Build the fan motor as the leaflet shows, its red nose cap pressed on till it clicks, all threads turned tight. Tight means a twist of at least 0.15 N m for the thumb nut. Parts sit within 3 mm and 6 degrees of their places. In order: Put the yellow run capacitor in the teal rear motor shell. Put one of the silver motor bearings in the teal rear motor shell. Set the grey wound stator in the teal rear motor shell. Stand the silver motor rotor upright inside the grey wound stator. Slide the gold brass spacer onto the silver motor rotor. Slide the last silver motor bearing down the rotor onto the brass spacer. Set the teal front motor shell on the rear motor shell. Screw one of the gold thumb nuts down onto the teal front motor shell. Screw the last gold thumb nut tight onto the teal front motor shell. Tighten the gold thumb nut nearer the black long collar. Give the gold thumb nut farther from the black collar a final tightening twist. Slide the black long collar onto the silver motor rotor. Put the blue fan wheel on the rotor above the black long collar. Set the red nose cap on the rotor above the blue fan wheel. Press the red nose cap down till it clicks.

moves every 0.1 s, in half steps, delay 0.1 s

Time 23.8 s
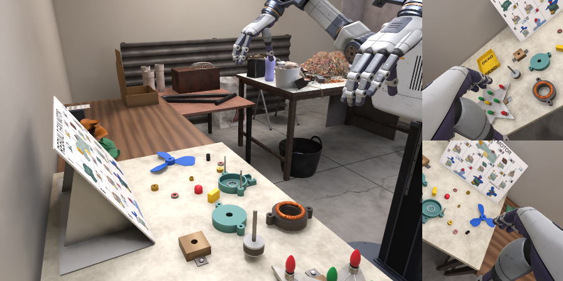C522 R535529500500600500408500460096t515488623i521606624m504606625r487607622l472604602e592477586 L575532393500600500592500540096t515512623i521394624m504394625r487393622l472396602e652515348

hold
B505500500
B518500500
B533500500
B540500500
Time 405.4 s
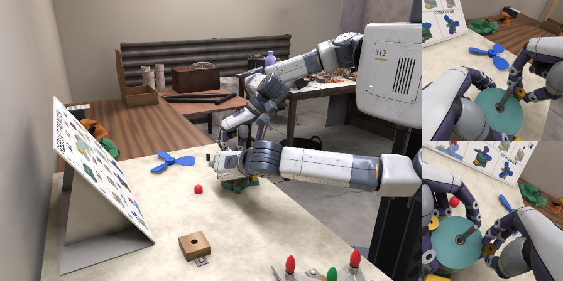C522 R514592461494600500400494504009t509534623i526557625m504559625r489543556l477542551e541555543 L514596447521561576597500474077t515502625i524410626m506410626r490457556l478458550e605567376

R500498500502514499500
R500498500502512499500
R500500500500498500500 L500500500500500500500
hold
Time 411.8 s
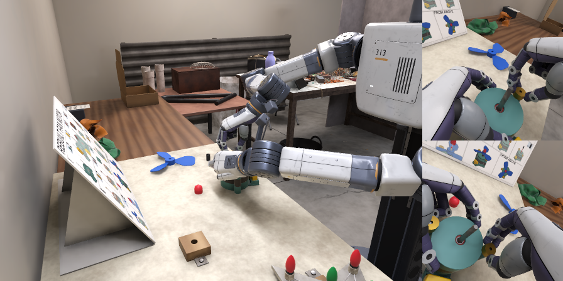C522 R514592461494600500400494505010t507535623i524559625m507561625r489543556l478542551e542556543 L514597447521561576596500473077t515502625i524410626m506410626r490457556l478458550e604567376

R502500499500512500500
R500498497500512500500t519529487i496484494m500487494e495496485
R499498496500510500500
R499498496500506500500t519528487i496482492
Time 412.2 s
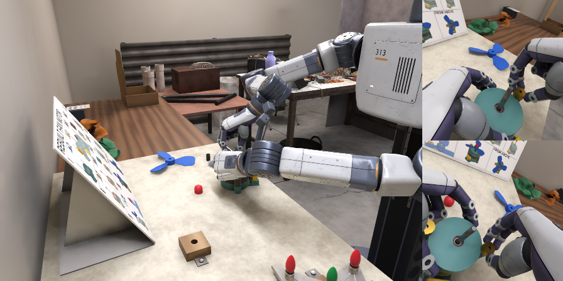C522 R514592461494600501401493513009t508535623i524561626m506559624r489543556l478542551e541556541 L514597447521561576596500473077t515502625i524410626m506410626r490457556l478458550e604567376

hold
R502498493i497479491m499496498
Ri497477491m500499500
hold
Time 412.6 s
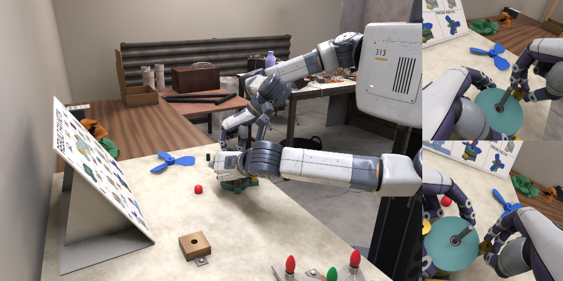C522 R514592461494600501401494515006t512536623i524563626m505551621r489543556l478542551e541556540 L514596446521561576597500474077t515502624i523410626m506410625r490457556l478458550e605566376

Ri495477490m500500501
Ri493476490 Lt502478501i500510500m500510500
Rt513525488i494477490m500496497
hold
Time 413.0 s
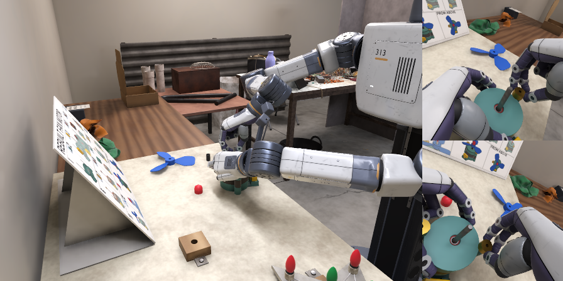C522 R514592461494600501401493515005t514537623i527563626m505551622r489543556l478542551e541556540 L514596446520561576597500474078t515503624i523410626m506410626r490457556l478458550e605566376

Rt514525489m500497498
hold
Rt514526488i495476490m500500501
hold
Rt513522490i495480492 Lt502481502i500508501m500508500
Rt506510497i497491497 Lt501492501i500503500m500504500
Rt500499500i500501500m500501500 Lt500501500i500499500m500499500
Rt500497500i500502500m500503500 Lt500503500i500497500m500497500
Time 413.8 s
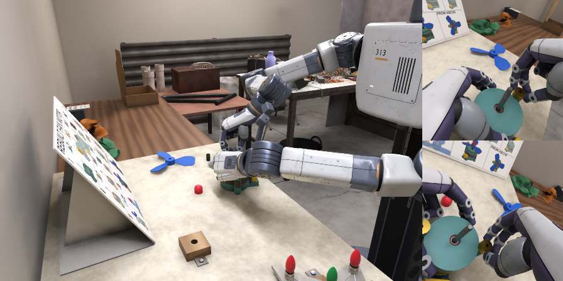C522 R514592461494600501401494515005t513536623i525564626m506548620r489543556l478542551e541556540 L514596446520561576597500474079t514504624i524409626m506410626r490457556l478458550e605566376

Rt501496500i500504500m500505500 Lt500504500i500495500m500495500
Rt502491500i499507499m501516503r500498503l500499503 Lt501507499i500487499m500485500r500502503l501502502
Rt501492501i498506499m501521505r501497504 Lt501506498m500487499r500502504l500502505
Ri499501500m501522506r500498506l501498506 Lt501503499r500502509l500501504
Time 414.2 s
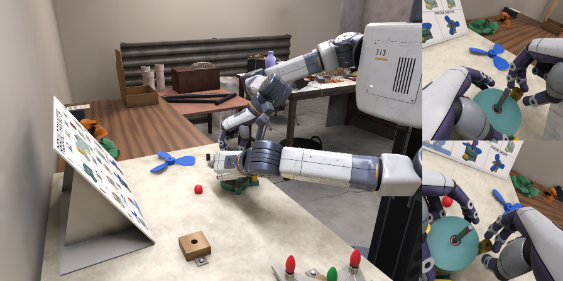C522 R514592461494600501401494515020t514529623i525570626m506558621r490541558l478541552e541556540 L514596446521561576597500474096t515510624i524398625m506399626r490458557l479460552e604566376

Ri499497500m500511503l501500503 Ll500501506
Rt501499500m500500501r500500503l500500503 Lt500499500r500500506
Rm500496500r500500502l500500502 Lr500500506l501500504
Rm500496500r500500502
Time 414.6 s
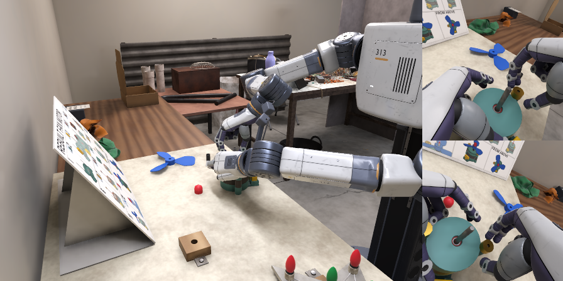C522 R514592460494600501401494515030t515525624i524569625m507571625r490540563l478540557e541556539 L514596446521561576597500474096t515511623i524395625m506394625r490459565l478461558e605566376

Rr500500502 Lr500501505
Rr500500502l501500501
Lr499500502
Lr499500501
Rl500499501
hold
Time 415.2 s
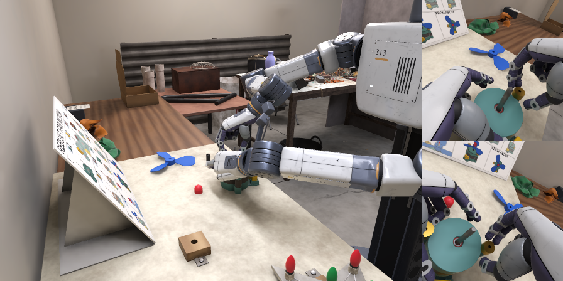C522 R514592461494600501401494514028t515525624i524569625m507568625r490540566l479539560e541556539 L514596446521561576597500474096t515511623i524395625m506394625r489460569l479461560e605566376

Lr501500500
Lr501501499
hold
Lr500500499
Lr500500499
Lr500500499
Lr500500498
Lr500499498
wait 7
Lr499500501
hold
hold
hold
hold
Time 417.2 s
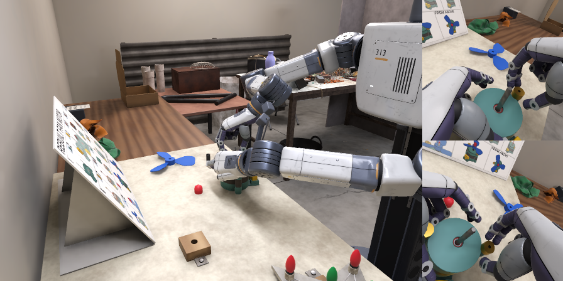C522 R514592461494600501401494514028t515525624i524569625m507568625r490540566l478539560e541556539 L514596447521561576597500474096t515511623i524395625m506394625r489460566l479461560e605567376

Rt500496500i500504500m500504500 Lr501500500
R497488500499500498500t500484500i500516500m500516500 L498492489
R496474501496498498500t500473500i500527500m500527500 L493480474
R494476502487490498500t500470500i500527500m500530500 L489470457
R495488504476482494500 L487464445t500495502i500503501m501504501
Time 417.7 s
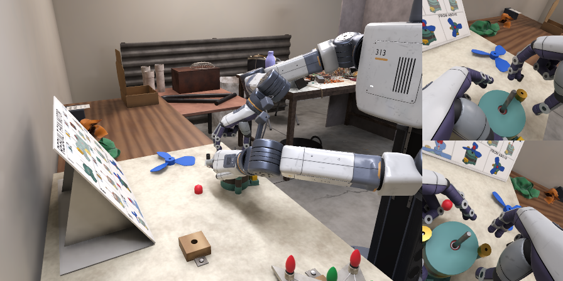C522 R513588461494600498401495513071t515505625i524591626m507590626r490540566l478539560e540555540 L513594443521561576597500474096t515511623i524395625m506394625r490460566l479461560e604565375

R492498507472480492500i500509499 L491470455493494498500t500482502i500512501m501513501
R490502506471478491500 L499480477485486497500t500484501m500512500
R490502503471478491500 L506488492476482497500i500510500m500511500
R491500505469478492500t500499500 L506492498473480497500t500491499i500509499m500511499
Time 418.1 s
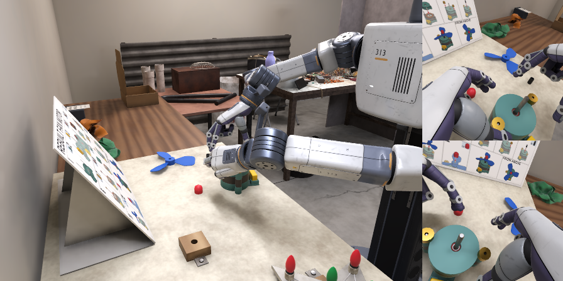C522 R512588461502598478400502498096t515490624i524603625m507604626r490540566l478539560e544556552 L512589435517567573598497480074t515495625i523407626m506406626r490460566l479461560e605560370

R490502506469478492500 L504494499473480497500t500487500i500510500m500512500
R490502506472478492500 L504496502475480495500t500486500i500511500m500512500
R488502505472478492500 L504494502475478495500t500489500i500512500m500512500e493450485
R490502503471478491500e522492541 L506496500473478497500t500491500i500511500m500512500
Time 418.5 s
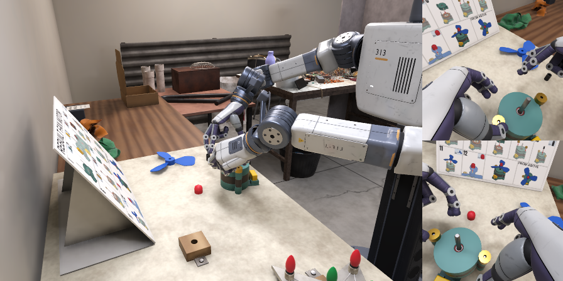C522 R510588461513591459402505481096t515489623i524603625m507604626r490540566l478539560e550556564 L512588435509579560600492497046t515482624i523420626m506421625r490460566l479461560e606552365

R490504503472480492500e520492536 L507496502476480497500t500498500i500506500m500505500
R490504503472480492500 L505496503476480497500t500498500i500506500m500505500
R491504502472480492500 L505496503475480495500t500498499i500503499m500502499
R491504502472480492500 L503496503476480497500t500499500i500503500m500502500
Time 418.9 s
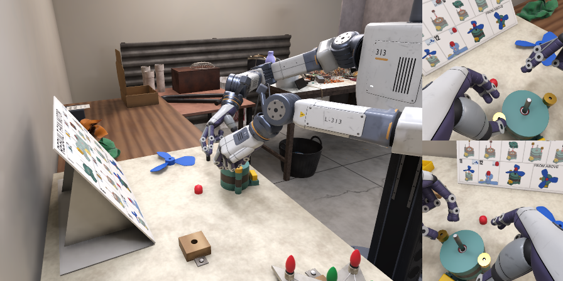C522 R509588461526579445407506464096t515489623i524603625m507604626r490540566l478539560e554555571 L513587434502589545599491514032t515477624i523430626m506430625r490460566l479461560e603543364

R493504501472480492500 L504496505478482495500t500494499i500503499m500503499r500500499l500500499
R492504499472480492500 L504496502478482495500t500499500i500501500m500501500r499500500l500501500
R496506495476484494500 L505496503478482495500t500494499i500503499m500503499r500500499l500500499
R499508490480488496500 L503496503479484497500t500502501i500499501m500499501r500500501l500500501
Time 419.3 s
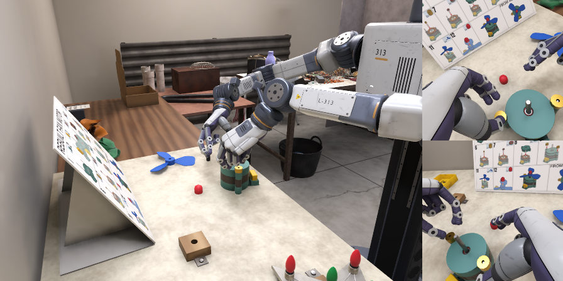C522 R508588461538566435413502451096t515489623i524603625m507604626r490540566l478539560e556557573 L514587434500595530595491529025t515473624i523432625m506433625r490460566l479461559e599538368

R507512481487492498500 L504498505479484497500
R512516474 L504498502479484497500e475474529
R515518471 L503500503482486497500
R516516473 L503500503483486496500l500500499
